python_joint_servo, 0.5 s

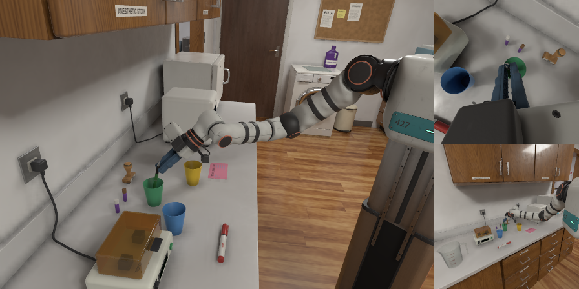R joints 14 40 80 22 -53 -5, 534 -503 152, 66 -31 -69, -8 -94 34, 8. Torso joints 922. Camera 883 182 600, -58 -70 -43, -78 62 5
arm.servo_j([0.245, 0.700, 1.399, 0.381, -0.918, -0.083])
arm.gripper.move(0.008)
torso.move(0.922)

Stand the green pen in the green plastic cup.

arm.servo_j([0.258, 0.621, 1.262, 0.327, -0.795, -0.124])
arm.gripper.move(0.000)
